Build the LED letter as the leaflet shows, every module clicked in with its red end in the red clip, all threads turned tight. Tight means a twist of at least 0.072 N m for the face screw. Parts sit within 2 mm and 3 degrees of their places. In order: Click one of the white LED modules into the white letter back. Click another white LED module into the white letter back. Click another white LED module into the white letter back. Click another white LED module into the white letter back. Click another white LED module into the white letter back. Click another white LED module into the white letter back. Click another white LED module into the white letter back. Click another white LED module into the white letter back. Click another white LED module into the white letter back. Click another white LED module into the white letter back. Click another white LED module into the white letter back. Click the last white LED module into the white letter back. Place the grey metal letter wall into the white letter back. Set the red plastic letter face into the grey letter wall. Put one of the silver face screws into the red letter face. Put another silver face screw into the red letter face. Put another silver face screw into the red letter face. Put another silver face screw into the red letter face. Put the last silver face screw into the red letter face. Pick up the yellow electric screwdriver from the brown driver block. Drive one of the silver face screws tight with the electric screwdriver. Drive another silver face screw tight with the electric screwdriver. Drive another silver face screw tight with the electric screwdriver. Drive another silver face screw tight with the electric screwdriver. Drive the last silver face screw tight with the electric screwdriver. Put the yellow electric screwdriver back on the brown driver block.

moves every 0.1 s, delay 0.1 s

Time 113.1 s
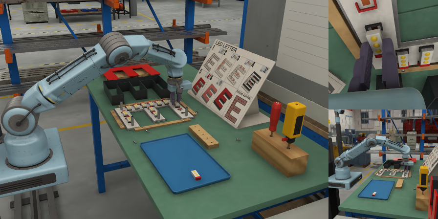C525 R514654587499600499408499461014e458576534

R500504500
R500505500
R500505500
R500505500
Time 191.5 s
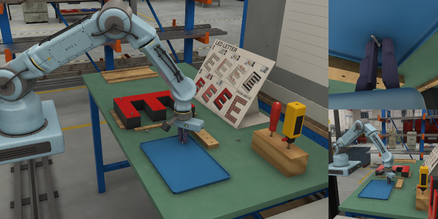C525 R518657510500600500413501549008e465544500

R499501499500500501514
hold
R500500500
hold
hold
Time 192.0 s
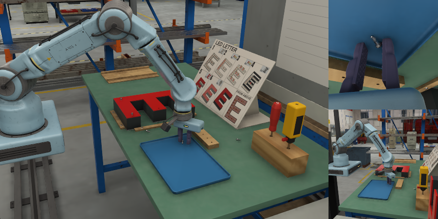C525 R518657510500600500413500549022e465544500

hold
hold
R499486501
R498473501500503500494
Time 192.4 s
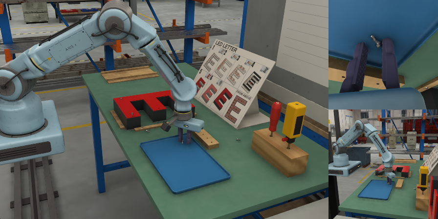C525 R518657510499600500413500549022e464543500

R498473500501517499500
R500483500501533500500
R502490500500542501500
R502495500500544500500
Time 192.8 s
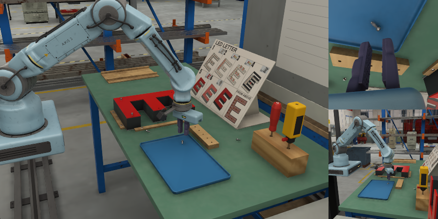C525 R518647510500600500434500576016e461537504

R502498499500545500500
R502499499501546500500
R502500500501546500500
R502500499500546501500
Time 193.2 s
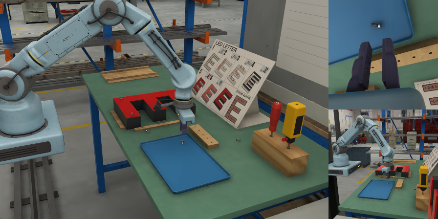C525 R519646509500600500497500600016e460536511

R502500499500545501500
R502500499500545500500
R502500499500545500500
R502501500501544500500
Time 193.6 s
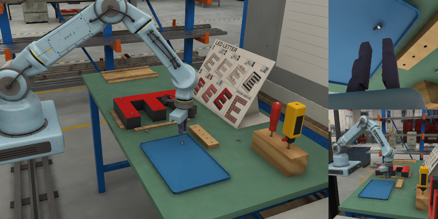C525 R519646509500600500562500579016e460538519

R502502499501543500500
R501502499500542500500
R502503500500541501500
R502504500501539501500
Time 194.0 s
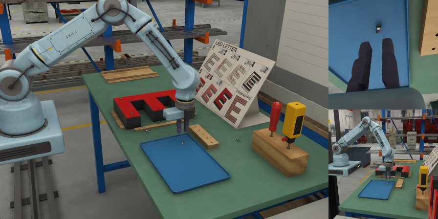C525 R520646509500600500597500526016e461541526

R502507499501533500500
R501509499500524500500
R500507499500513500500
R500502500500504500500
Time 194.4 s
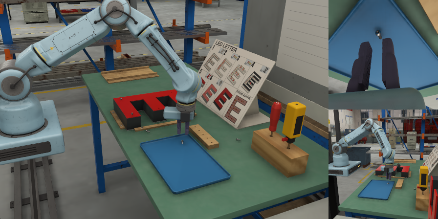C525 R521649508500600500598500482016e462545530

hold
hold
R499506500500494500500
R497512499500489500500
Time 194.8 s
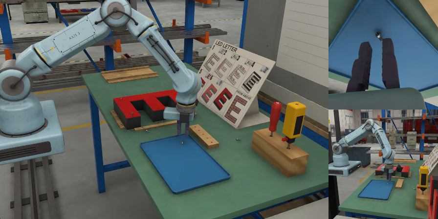C525 R521649509500600500598500481016e462545530

R497515499500492500500
R499512500500497500500
R500509500
R500506500
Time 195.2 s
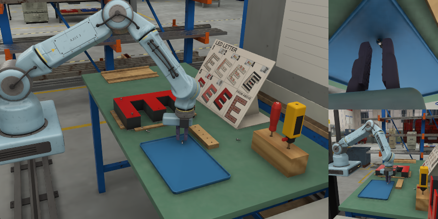C525 R520655508500600500600500491016e464547529

R500504500
R500504500
R500504500
R500504500
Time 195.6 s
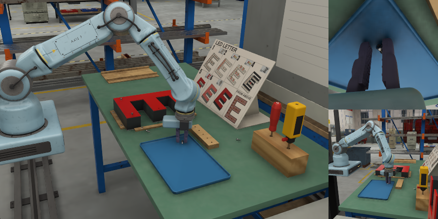C525 R520657508500600500600500491016e465548529

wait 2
R499502500
R499500500
R498500500
hold
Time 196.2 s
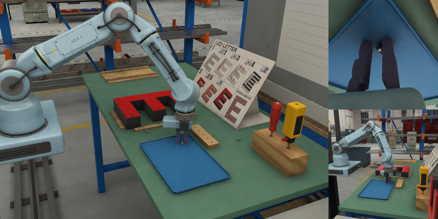C525 R520657508499600500600501491016e464548529

hold
hold
R499500500500500500491
hold
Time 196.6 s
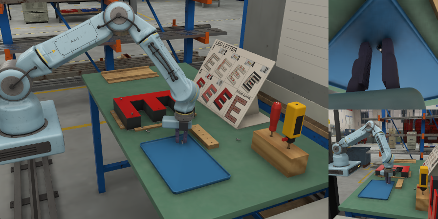C525 R519657508500600500600500491016e464548529

hold
hold
hold
R500500500500500500497
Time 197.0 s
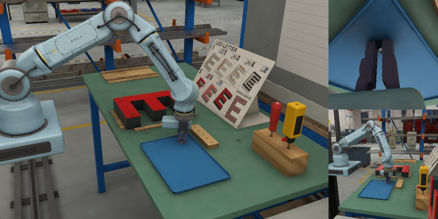C525 R519657508500600500600500491008e464548529

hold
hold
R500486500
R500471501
